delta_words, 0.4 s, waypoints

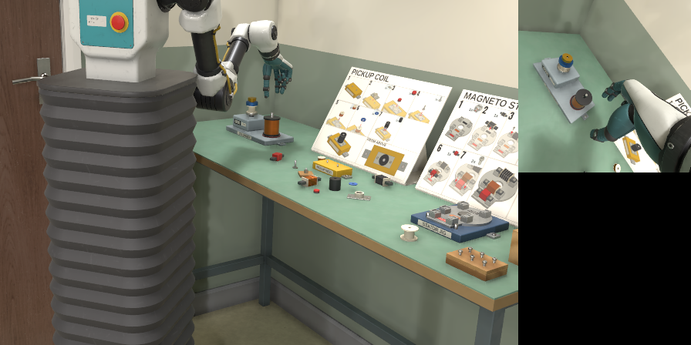R 59 387 2192, 1 100 1, 49 -1 87, 72, tips 15 3 125, 23 90 126, 6 90 125, -10 40 66, -21 39 59. Base. Camera 569, 1 29 96, 100 -3 0

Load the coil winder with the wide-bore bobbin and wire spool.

done
